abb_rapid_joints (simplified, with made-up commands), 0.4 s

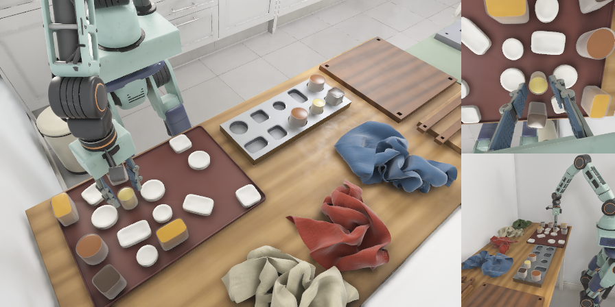R joints 17 34 -13 111 12 37 -47, 437 -213 65, 0 0 -100, 17 -99 0, 49. Torso joints 400. Base. Camera 868 -256 669, -48 40 -78, 62 79 2
MoveAbsJ [17.0,33.7,-13.0,110.8,11.7,36.7,-47.0], v10, fine, tool0;
g_MoveTo 48.6;
Set_torso [399.7];
Set_base [0.0,0.0,0.0];

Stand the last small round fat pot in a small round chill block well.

MoveAbsJ [17.4,35.0,-12.5,111.1,12.1,35.1,-47.4], v30, fine, tool0;
